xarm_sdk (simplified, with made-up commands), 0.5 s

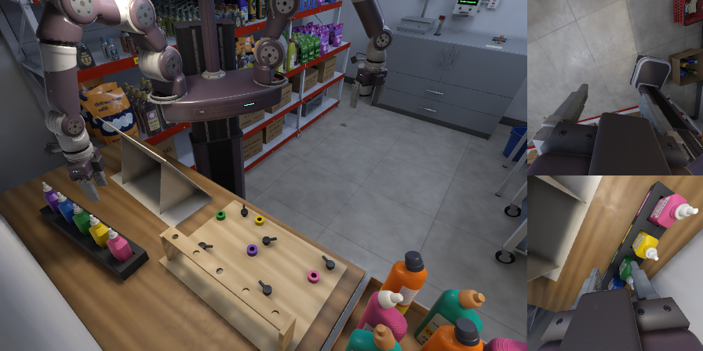R 270 -451 185, -1 -1 -100, 95 -30 -1, 54. L 239 499 295, 0 0 -100, 0 -100 0, 94. Base. Camera 1036 -225 762, -72 29 -64, 36 93 1
right.set_servo_cartesian([269.8, -451.0, 185.4, -179.6, 0.6, 72.6])
right.set_gripper_position(489)
left.set_servo_cartesian([238.5, 498.6, 295.4, -180.0, 0.1, 0.0])
left.set_gripper_position(850)
base.move(0.0, 0.0, 0.0)

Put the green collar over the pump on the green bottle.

right.set_servo_cartesian([356.7, -317.3, 157.0, -179.8, 0.0, 81.1])
left.set_servo_cartesian([239.0, 499.0, 295.1, -180.1, 0.1, 0.0])
